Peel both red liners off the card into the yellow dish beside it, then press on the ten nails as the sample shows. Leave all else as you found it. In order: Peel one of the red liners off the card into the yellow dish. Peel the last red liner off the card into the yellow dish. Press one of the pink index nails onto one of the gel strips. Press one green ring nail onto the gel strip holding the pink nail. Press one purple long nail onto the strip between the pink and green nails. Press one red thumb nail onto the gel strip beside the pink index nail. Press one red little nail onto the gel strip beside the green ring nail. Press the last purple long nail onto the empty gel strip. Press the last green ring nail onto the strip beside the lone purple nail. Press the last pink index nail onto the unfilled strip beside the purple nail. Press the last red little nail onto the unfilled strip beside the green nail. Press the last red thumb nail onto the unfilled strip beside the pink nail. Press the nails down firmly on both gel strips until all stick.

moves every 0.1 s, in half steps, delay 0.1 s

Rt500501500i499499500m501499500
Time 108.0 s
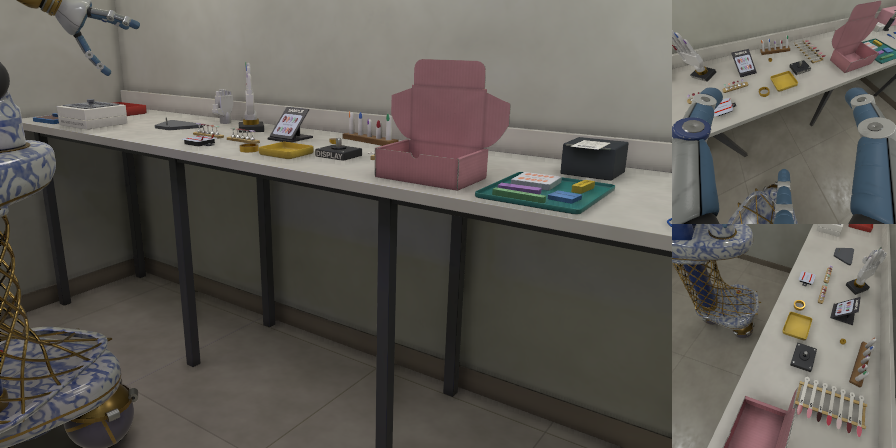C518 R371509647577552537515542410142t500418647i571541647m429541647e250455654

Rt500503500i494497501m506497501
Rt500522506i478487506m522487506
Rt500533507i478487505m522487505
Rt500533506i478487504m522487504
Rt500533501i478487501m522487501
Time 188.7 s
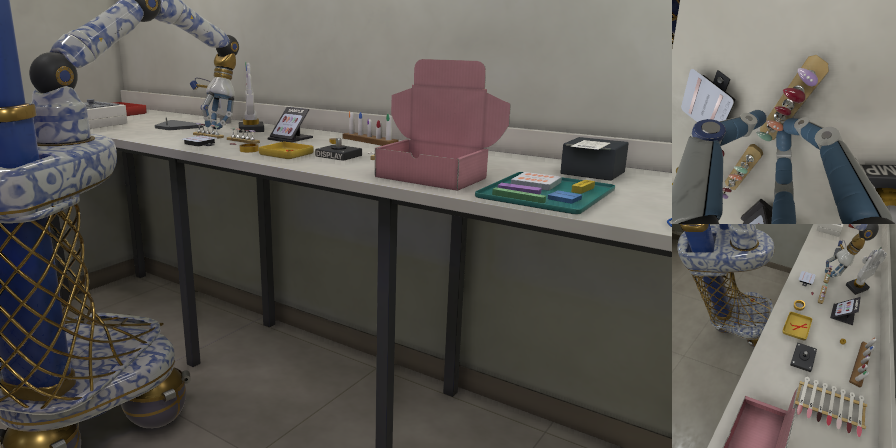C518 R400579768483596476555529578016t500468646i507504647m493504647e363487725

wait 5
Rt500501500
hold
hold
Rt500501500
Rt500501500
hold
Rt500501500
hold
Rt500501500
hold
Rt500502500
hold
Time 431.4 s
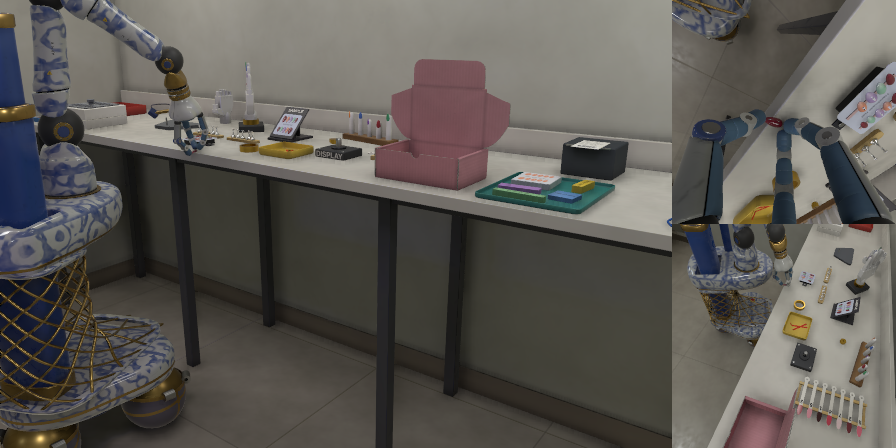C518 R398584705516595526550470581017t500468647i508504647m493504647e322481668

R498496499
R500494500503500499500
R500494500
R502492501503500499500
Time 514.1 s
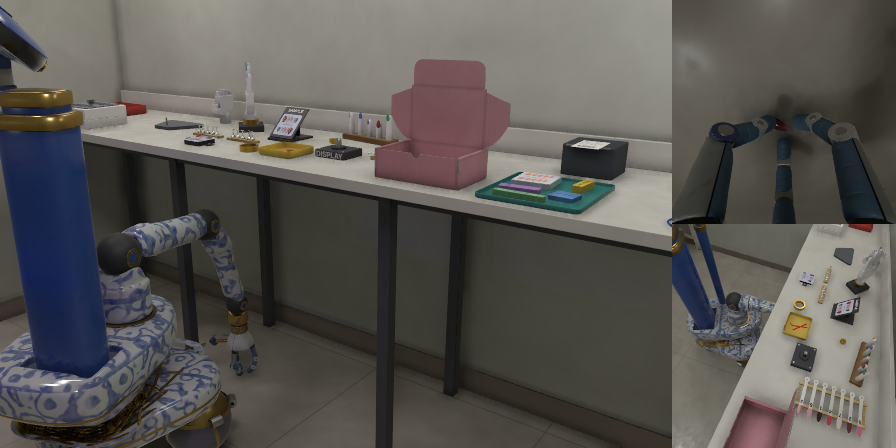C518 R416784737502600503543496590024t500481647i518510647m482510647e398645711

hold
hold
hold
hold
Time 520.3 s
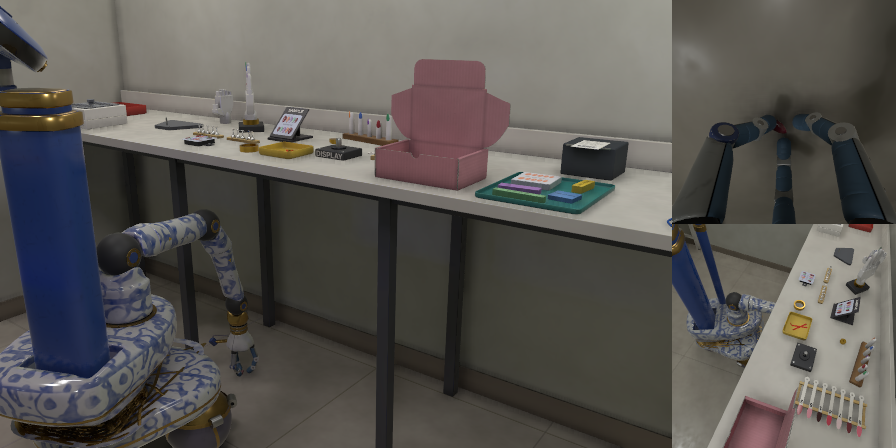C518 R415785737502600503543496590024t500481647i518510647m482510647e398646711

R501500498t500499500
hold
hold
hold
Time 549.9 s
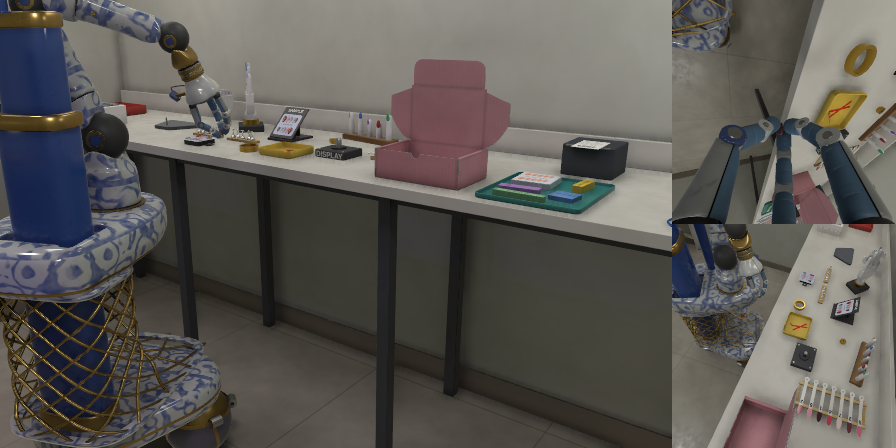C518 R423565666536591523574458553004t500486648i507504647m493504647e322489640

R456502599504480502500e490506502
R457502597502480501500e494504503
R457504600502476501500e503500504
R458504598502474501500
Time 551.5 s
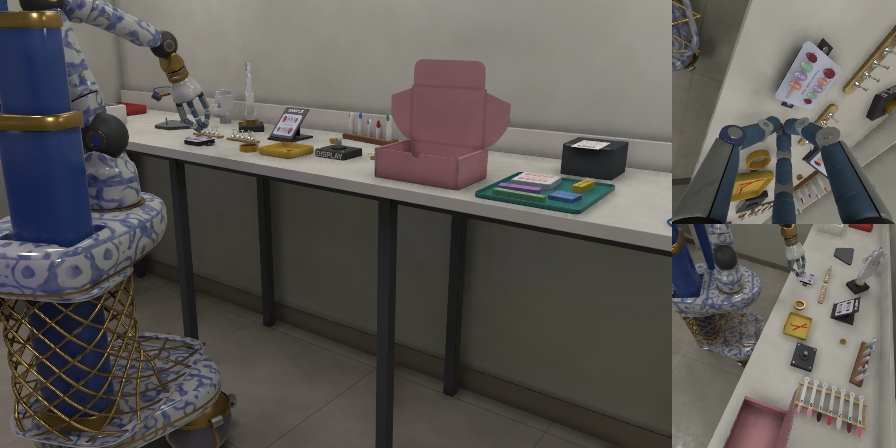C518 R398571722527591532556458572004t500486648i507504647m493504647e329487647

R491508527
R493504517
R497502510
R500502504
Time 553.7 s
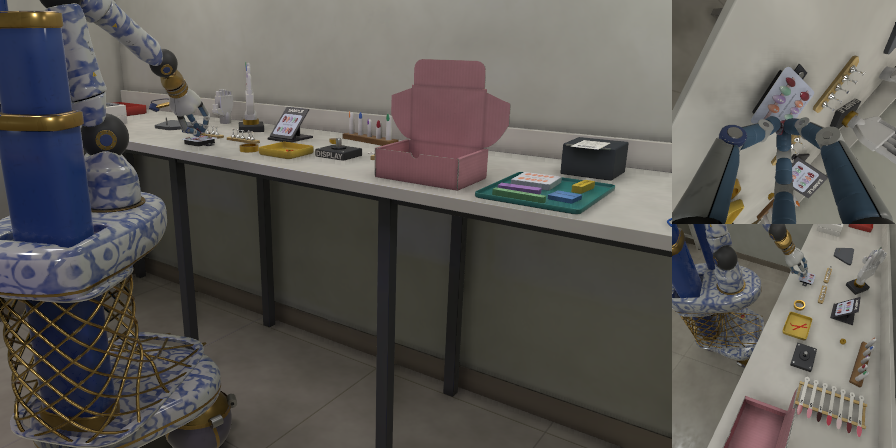C518 R395575728520579558541440568004t500486648i507504647m493504647e343482636

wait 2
R502500501498496504500
R503500499492492507500
R503502499487490511500
R503502499487492511500
R503502499488492510500
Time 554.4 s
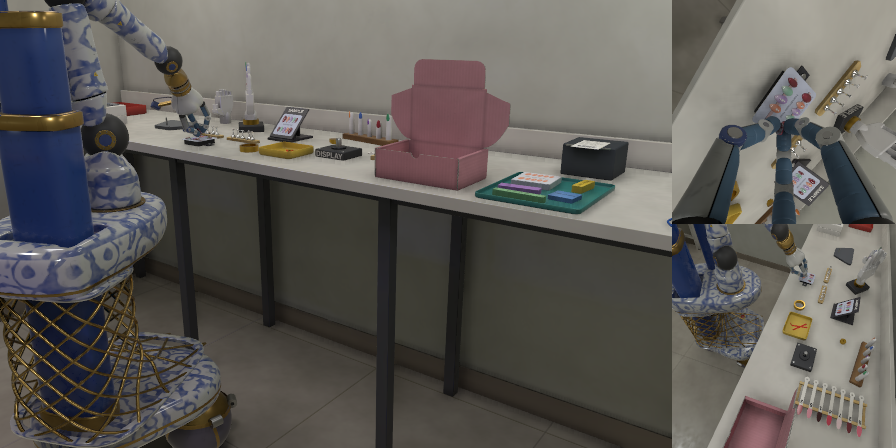C518 R396575728512583554541446574004t500486648i507504647m493504647e347481638

R501502498491494509500
R500500500495496506500
R500500500496498503500
hold
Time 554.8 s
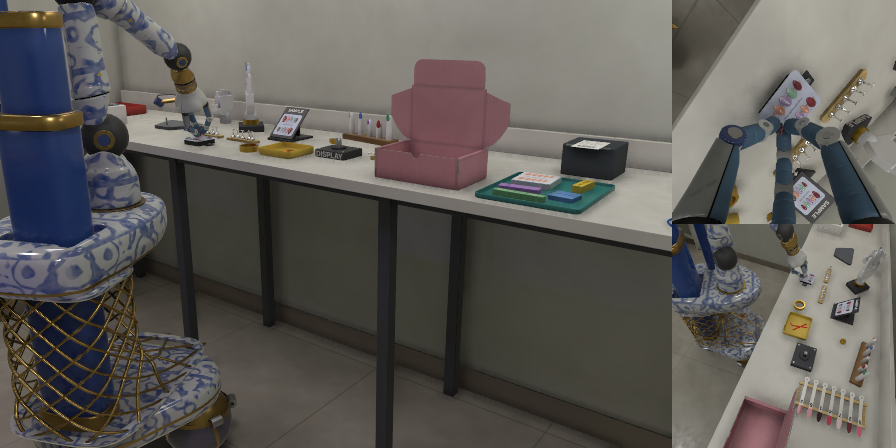C518 R396576728506587549540453578004t500486648i507504647m493504647e350481640

hold
hold
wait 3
R502502501
R502504501
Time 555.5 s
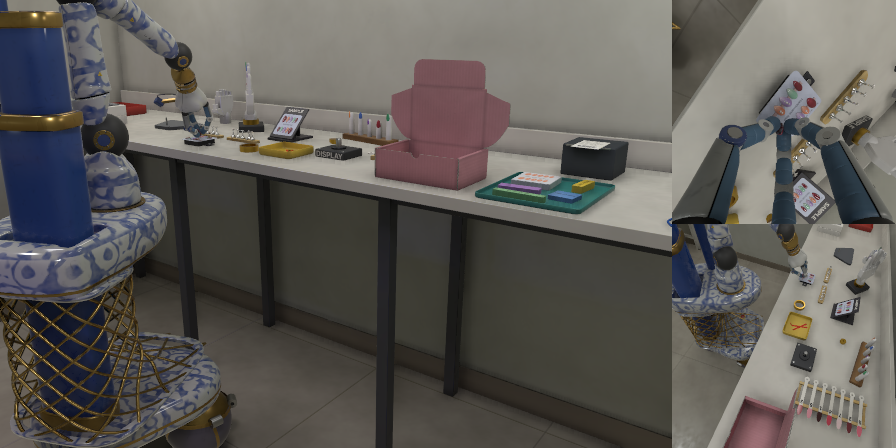C518 R396576728506587549540453579004t500486648i507504647m493504647e350481640

R500506500
hold
R500504500
R500504500
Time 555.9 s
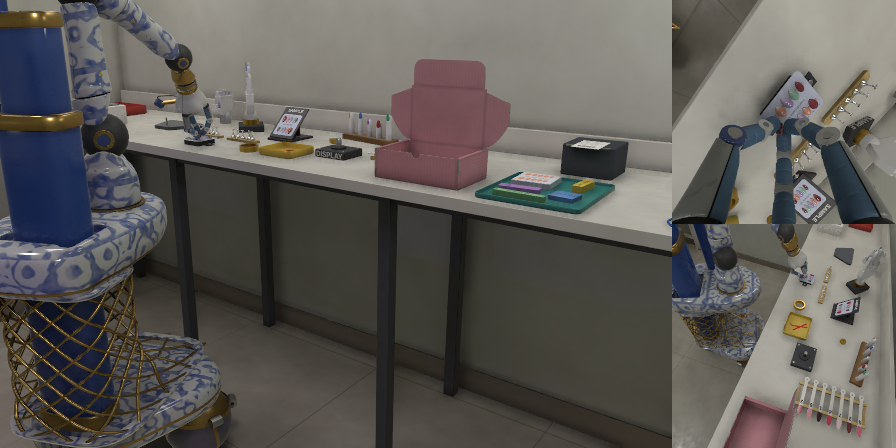C518 R396577728506587549540453579004t500486648i507504647m493504647e351481640

R500504500
hold
hold
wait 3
R502500501496500503500
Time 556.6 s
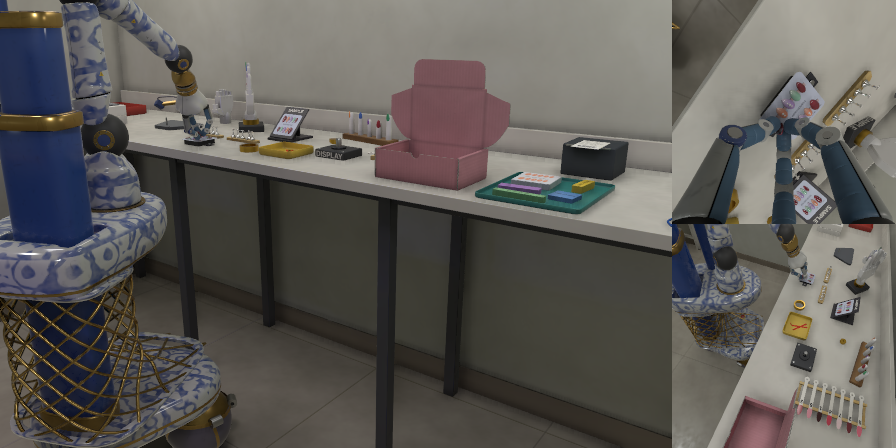C518 R396578728506587549540453579004t500486648i507504647m493504647e351481640

R502502501493500505500
R502502501493500505500
R502500501493500505500
hold
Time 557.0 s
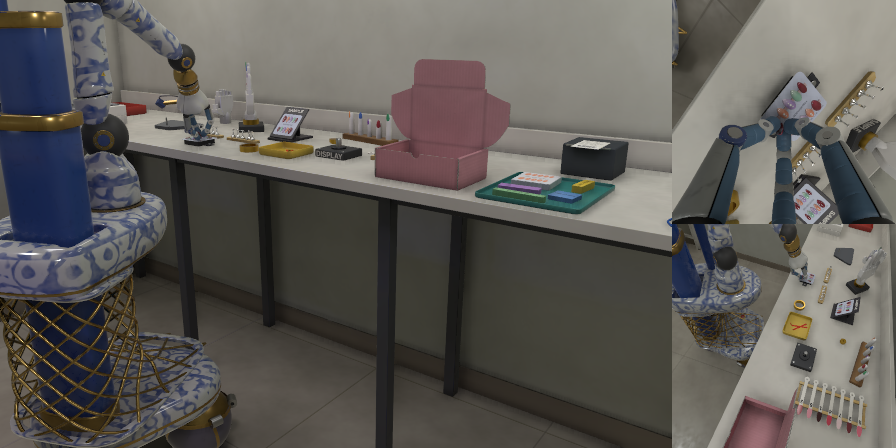C518 R396578728503589545542458580004t500486648i507504647m493504647e355481642

hold
hold
hold
hold
Rt500499500i501501500m499501500
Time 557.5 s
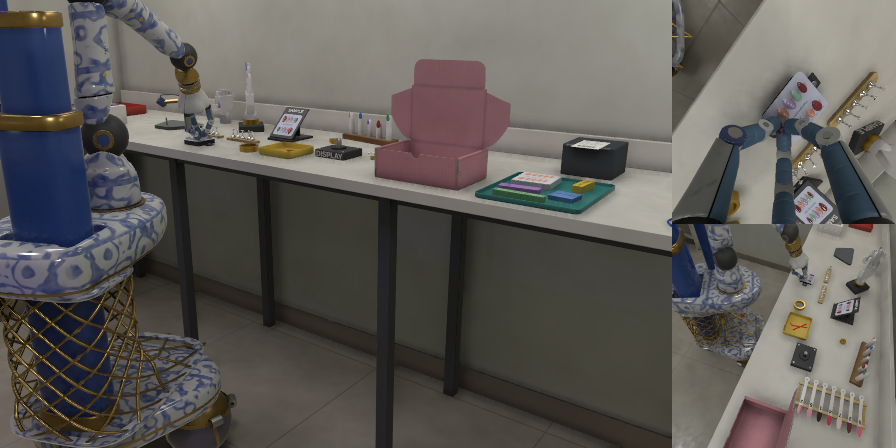C518 R396578728502590544542460581004t500486648i507504647m493504647e355481642

hold
hold
hold
hold
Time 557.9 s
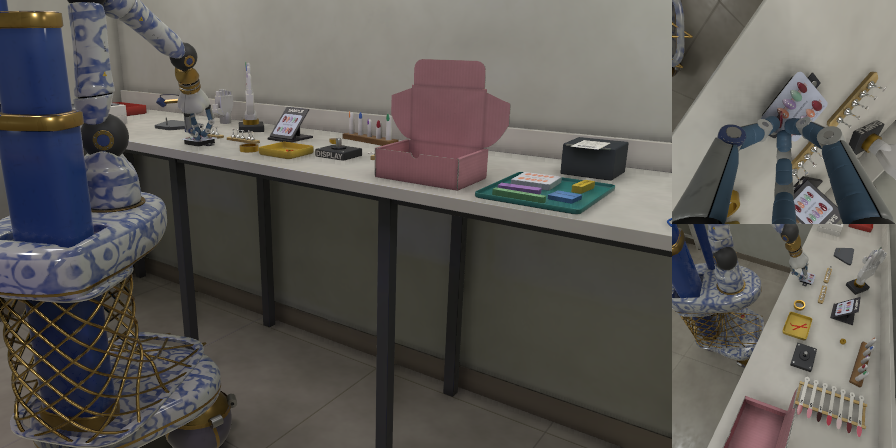C518 R396578728502590544542460581006t500485648i508505647m492505647e355481642

hold
hold
hold
hold
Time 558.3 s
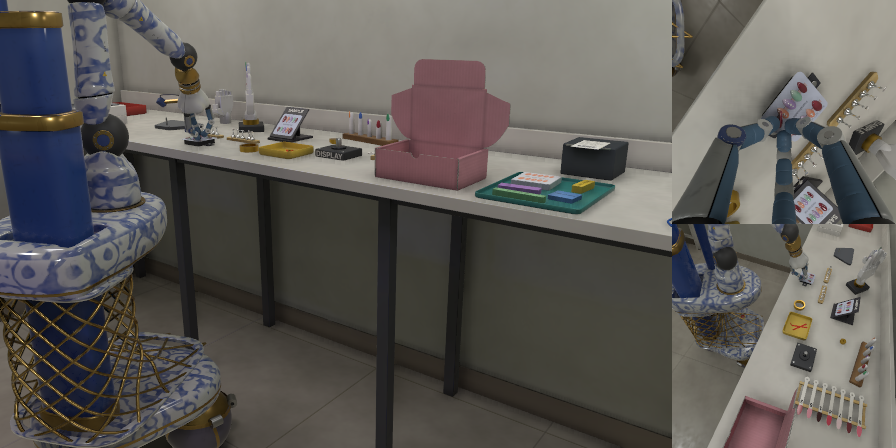C518 R396578728502590544542460581007t500485648i508505647m492505647e355481642

hold
hold
hold
hold
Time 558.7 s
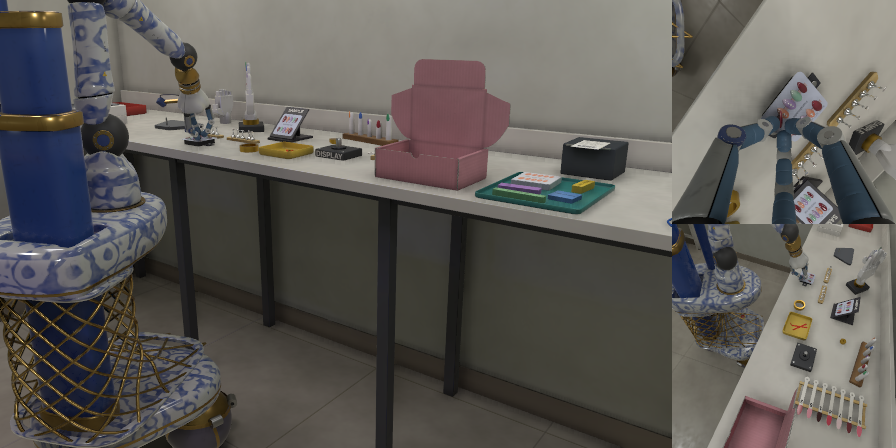C518 R396578728502590544542460581007t500485648i508505647m492505647e355481642

hold
hold
Rm499501500
hold
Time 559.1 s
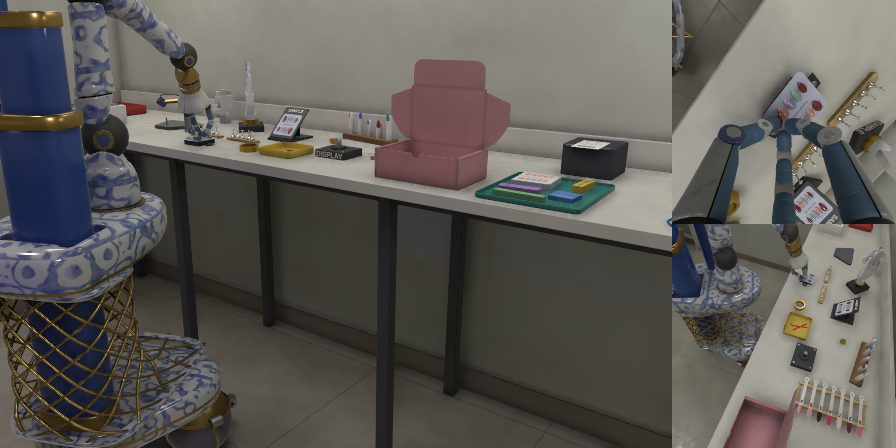C518 R396578728502590544542460581007t500485648i508505647m492505647e355481642

hold
Rm499500500
Rm499500500
hold
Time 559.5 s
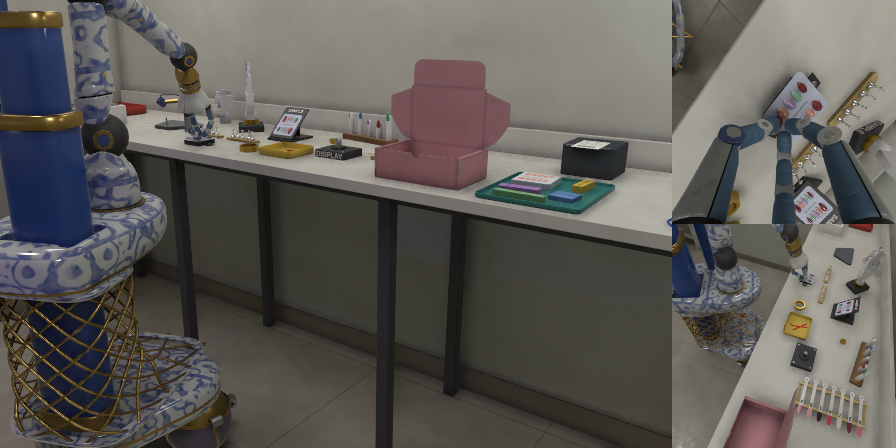C518 R396578728502590544542460581007t500485648i508505647m491506647e355481642

Rm499501500
hold
Rm499501500
hold
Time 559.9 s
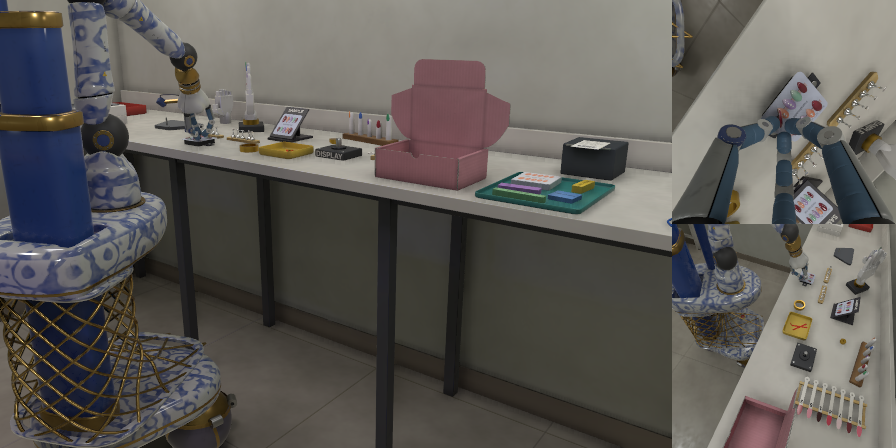C518 R396578728502590544542460581008t500485648i508505647m490506647e355481642

Rm499500500
hold
Ri499499500m499500500
hold
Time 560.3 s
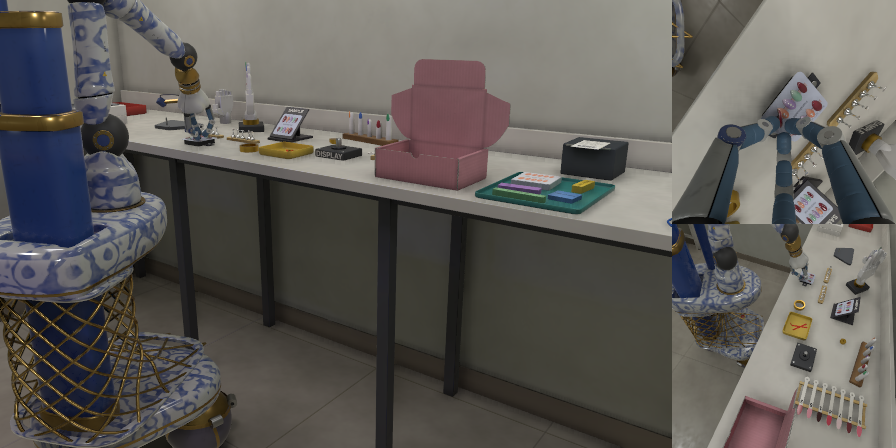C518 R396578728502590544542460581009t500485648i508505647m489506647e355481642

hold
hold
Ri499500500
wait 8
R500500500496496498500
R499500502493490496500
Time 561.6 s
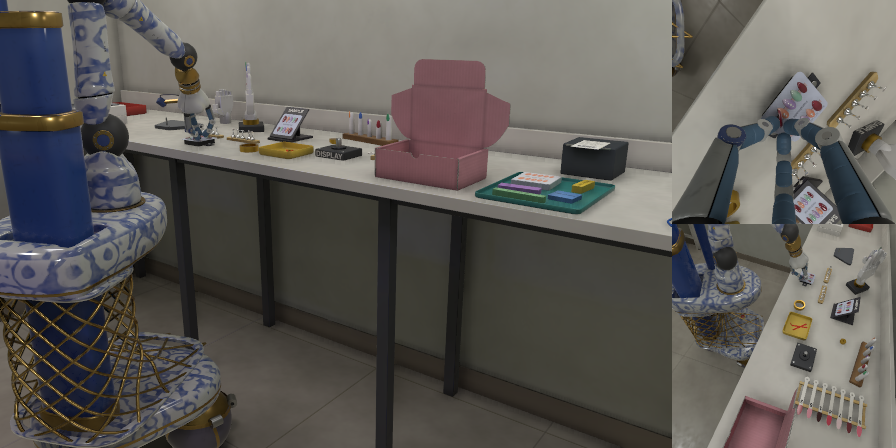C518 R396578728502590543541460582008t500485648i507504647m488507647e355481642

R498500504491490495500
R499500502492490494500
R499500502492490494500
R499500502491490495500
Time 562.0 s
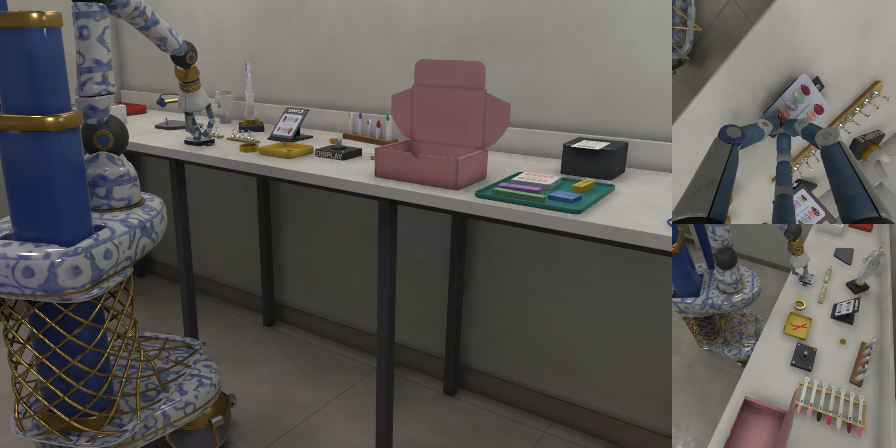C518 R396578728503593538533463587008t500485648i507504647m488507647e358481643

R499500502491490495500
R499500502492490494500
R499500502
R499500502498498499500
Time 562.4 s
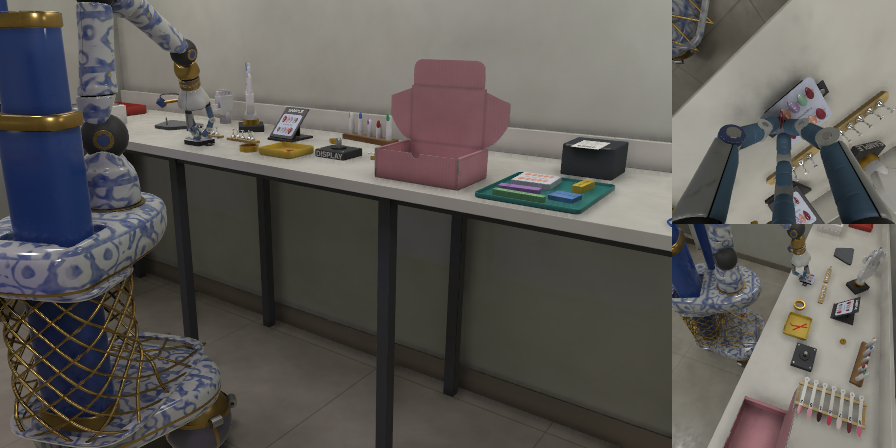C518 R395578728504594533526467591008t500485648i507504647m488507647e360481644

R500498500
hold
hold
hold
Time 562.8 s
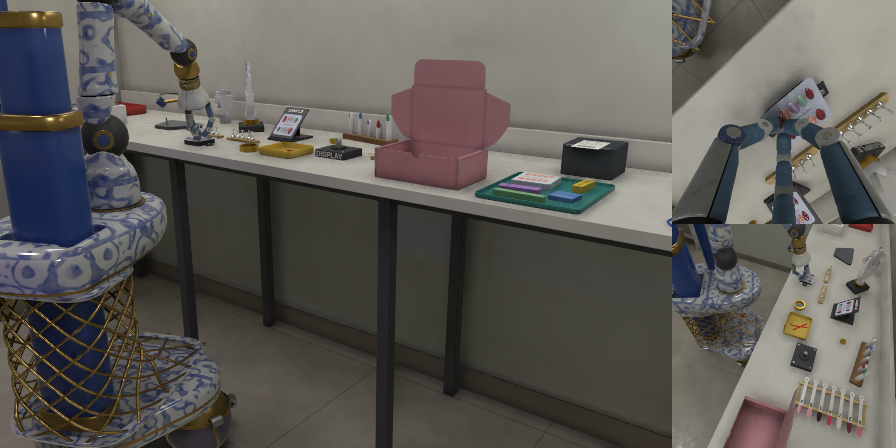C518 R395578728503594533526467591008t500485648i507504647m488507647e360481644

Rt500503499i499499499
hold
hold
Rt500501499
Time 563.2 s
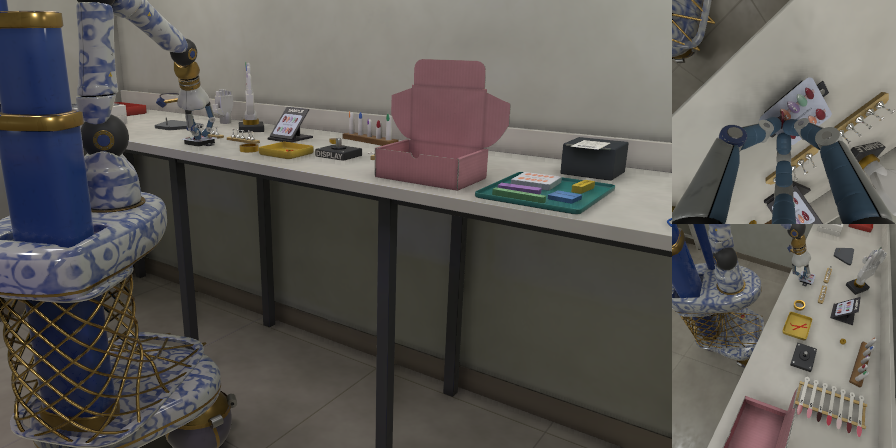C518 R395578728503594533526467591006t500488647i506503646m488507647e360481644

hold
hold
hold
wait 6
R501500498
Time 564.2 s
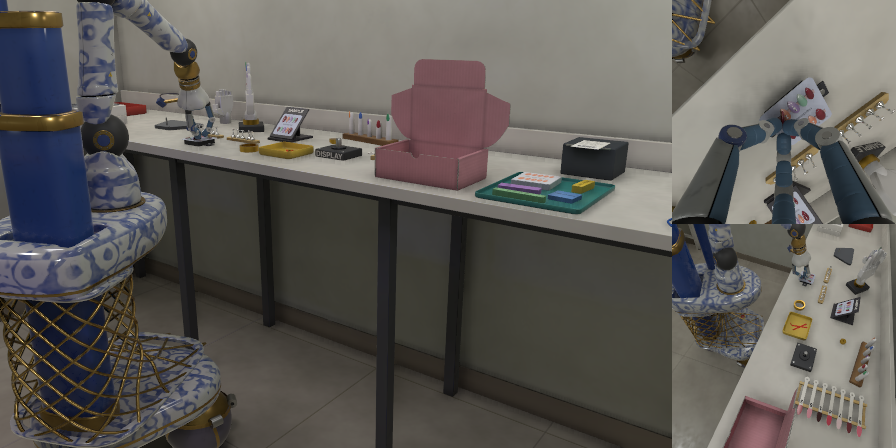C518 R395578728503594533526467591005t500488646i506503646m488507647e360481644

hold
R501500498
hold
hold
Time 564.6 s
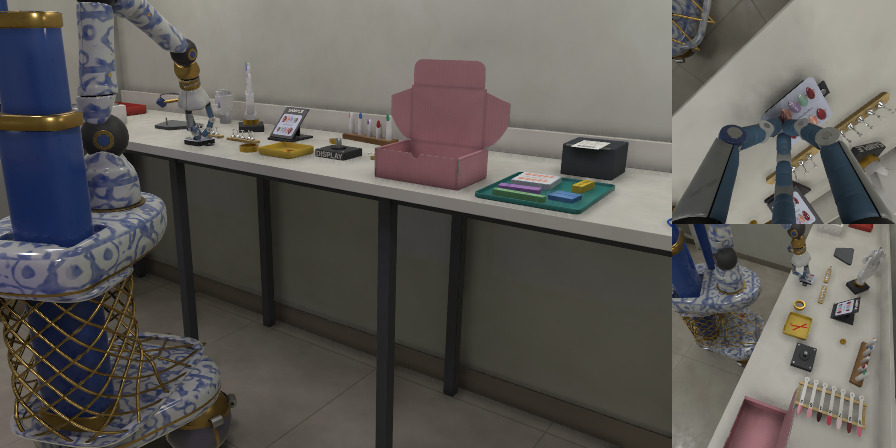C518 R396578728503594533526467591005t500488646i506503646m488507647e360481644

hold
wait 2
Ri501501500
hold
hold
